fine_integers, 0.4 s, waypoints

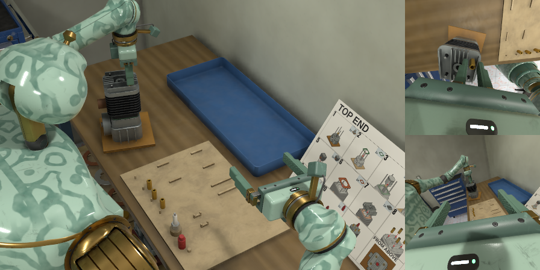R 423 -199 389, 24 97 -7, 97 -24 -9, 110. L 522 431 229, 0 0 -100, -48 -88 0, 22. Base. Camera -153 -722 1109, 49 60 -64, 77 -64 -1
42339,-19942,38883,-14736,-10569,-12819,11000,52195,43104,22916,30422,-7837,17,2198,0,0,0

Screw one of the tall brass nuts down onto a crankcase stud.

42310,-19996,38879,-14672,-10603,-12776,11000,52206,43096,22953,30572,-7248,3,2206,0,-104,0
